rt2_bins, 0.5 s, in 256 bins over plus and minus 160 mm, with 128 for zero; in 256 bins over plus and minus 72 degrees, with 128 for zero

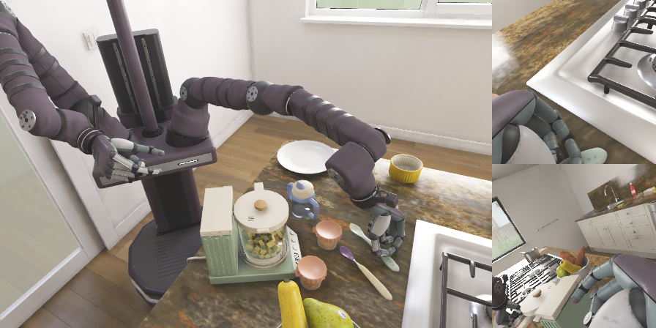R 531 39 225, 14 90 -41, 99 -11 9, 47, tips 15 -2 140, 15 85 141, 7 35 80, -9 32 70, -22 32 63. L 810 498 14, 44 -16 -88, 17 -95 25, 0, tips 17 -34 122, 18 -47 124, 7 -35 80, -9 -32 70, -22 -32 63. Camera 1159 102 627, -79 19 -59, 28 96 -7

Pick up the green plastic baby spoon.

0 128 128 128 128 128 128 150 128 128 128 128 128 128 128 128 128 128 128 128 128 128 128 128 131 129 126 128 124 240 127 136 129 126 117 128 128 128 128 128 128 127 128 128 127
